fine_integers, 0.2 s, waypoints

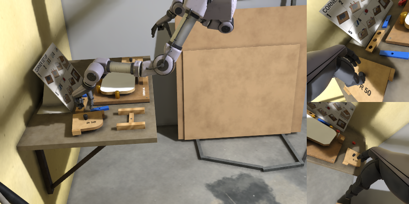R 385 -324 207, 0 -1 -100, 100 9 0, 96, tips 15 -12 123, 26 105 124, 5 106 126, -11 40 66, -27 38 59. L 566 424 78, -7 2 -100, -99 14 7, 40, tips 15 -20 124, 23 -75 125, 5 -74 125, -11 -40 66, -27 -38 60. Base. Camera -204 1624 876, 28 -82 -50, -95 -30 -5
38514,-32410,20691,21186,23080,-56,9600,1485,-1199,12305,2591,10530,12440,500,10587,12557,-1130,4000,6573,-2708,3779,5938,56585,42397,7848,20327,-23444,-936,3980,1528,-1950,12413,2298,-7469,12533,500,-7393,12506,-1130,-4010,6617,-2710,-3788,5969,0,0,0

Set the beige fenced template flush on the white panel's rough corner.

38526,-32427,20652,21210,23071,-70,9600,1557,-1245,12340,2605,10500,12499,500,10509,12573,-1139,3998,6581,-2736,3772,5946,56687,43904,7791,18988,-25011,-186,2080,1628,-3710,12064,2246,-6644,12383,500,-6623,12307,-1130,-4010,6417,-2710,-3788,5769,-6,0,-1
